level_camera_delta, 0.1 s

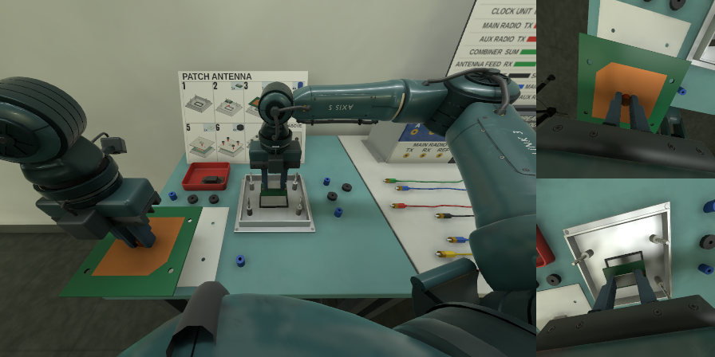R 15 325 335, 0 100 0, 100 0 1, 33. L -215 278 155, 0 100 0, 100 0 1, 15. Base. Head -16 42. Camera 1194, 0 67 74, 100 0 0

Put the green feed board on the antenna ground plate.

R500515499500500500492 L500499500500500500485 B500500500 E501500
